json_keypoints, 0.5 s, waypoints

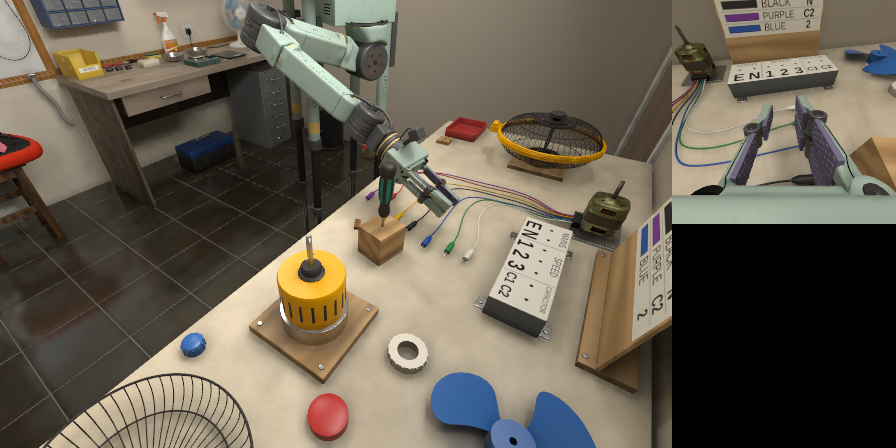R 826 -103 83, 85 34 -41, 36 -93 -3, 28. Base. Camera 1274 -515 463, -74 29 -61, 37 93 -1
{"arm": {"points": [724.7, -144.1, 131.5, 817.6, -80.7, 83.2, 835.1, -125.7, 81.8]}, "base": [0.0, 0.0, 0.000]}

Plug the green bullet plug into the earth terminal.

{"arm": {"points": [775.8, -156.2, 153.5, 823.7, -83.5, 67.4, 863.1, -106.1, 83.9]}, "base": [0.0, -0.1, 0.000]}
